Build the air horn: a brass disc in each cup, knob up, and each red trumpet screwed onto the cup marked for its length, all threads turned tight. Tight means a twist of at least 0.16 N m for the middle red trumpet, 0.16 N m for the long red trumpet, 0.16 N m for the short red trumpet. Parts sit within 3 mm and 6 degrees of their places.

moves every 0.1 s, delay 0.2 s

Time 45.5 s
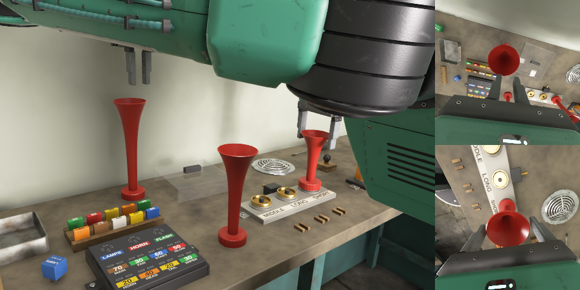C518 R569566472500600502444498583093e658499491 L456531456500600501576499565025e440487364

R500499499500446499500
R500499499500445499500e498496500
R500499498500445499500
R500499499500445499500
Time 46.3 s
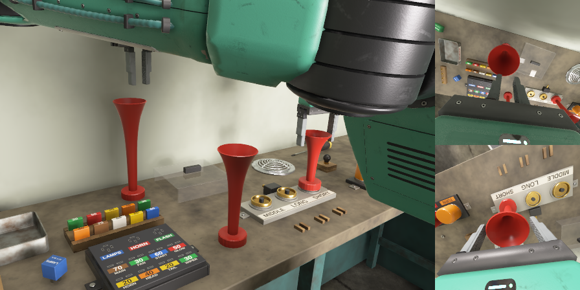C518 R569566472500600502418501443093e658498491 L456531456500600501576499565025e440487364

R500499499500445499500e498497500
R500499499500445499500 Le501502502
R500499499500444499500
R500499499500445499500
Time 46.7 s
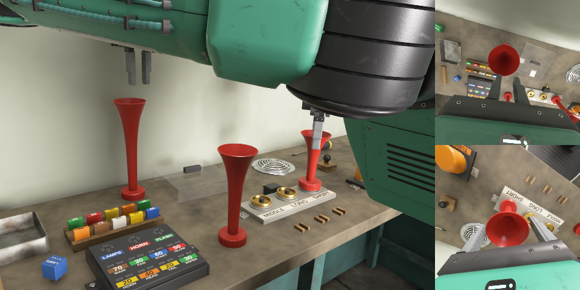C518 R569567472500600502485502401093e658497491 L456531456500600501576499565025e440488364

R501501499499445499500
R500498500500445499500
R501499499500445499500
R501499498500445499500
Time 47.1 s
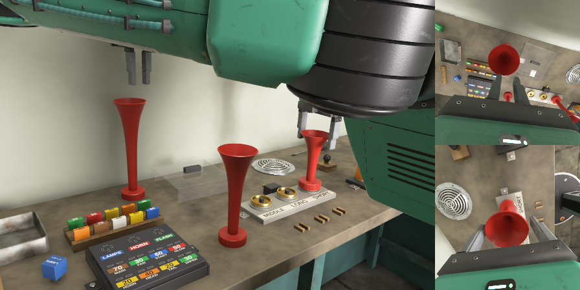C518 R569567472500600502563501423093e658496491 L456531456500600501576499565025e440487364

R500499499500444499500e499497501
R500499499500445499500
R500500499500447499500
R501500499500455499500
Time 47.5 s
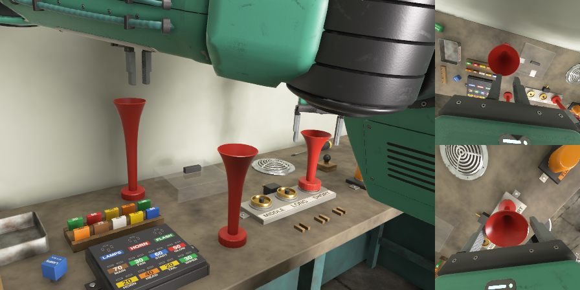C518 R569566472500600502600500495093e658495491 L456531456500600501576499565025e440487364

R500498499500466499479
R500499499500480500500
R500499499500492500500
hold
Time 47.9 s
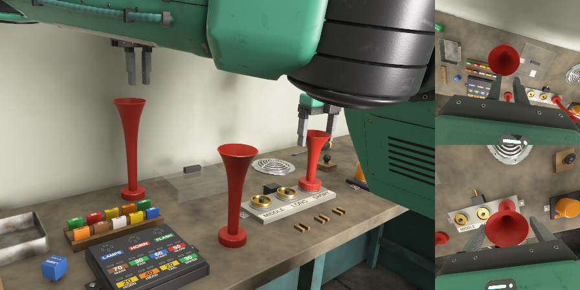C518 R569566472500600502581499558083e658495491 L456531456500600501576499565025e440487364

hold
R501499499500523500500
R501499499500546501500
R501499499500555501500e498502500
